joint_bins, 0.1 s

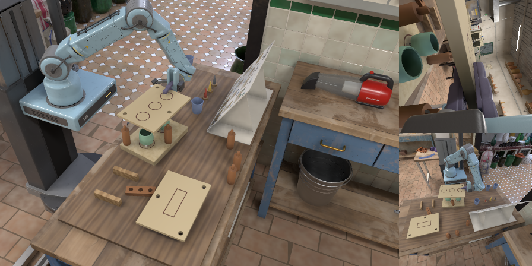R joints -24 54 8 101 -118 137 18, 517 65 183, 1 -100 1, 0 1 100, 10. Torso joints 514. Base. Camera 1038 -972 1049, -25 69 -68, 93 37 4

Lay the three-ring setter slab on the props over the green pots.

128 132 129 127 129 127 131 0 128 128 128 128
